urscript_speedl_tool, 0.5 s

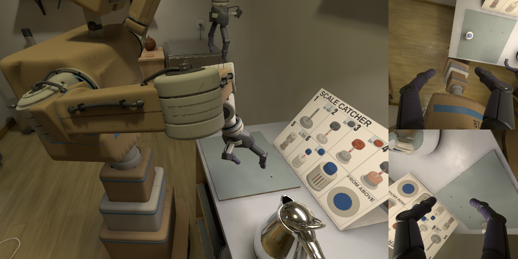R 171 471 457, 44 90 3, -76 36 54, 68, tips 0 -43 146, 0 42 147. L 86 229 808, 0 100 0, 39 0 -92, 80, tips 0 52 146, 0 -44 147. Base. Camera 623, 0 60 80, 100 0 0

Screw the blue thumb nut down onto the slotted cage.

speedl(in_tool([0.018, -0.011, -0.028, 0.11, -0.73, 1.38]), a=5) # right
rq_move(117) # right
set_thumb([0.000, 0.000, 0.000]) # right
set_index([0.000, 0.000, 0.000]) # right
speedl(in_tool([0.042, -0.002, 0.104, 0.01, 0.00, -1.75]), a=5) # left
rq_move(148) # left
set_thumb([0.000, -0.026, 0.000]) # left
set_index([0.000, 0.017, 0.000]) # left
set_base([0.000, 0.000, 0.000])
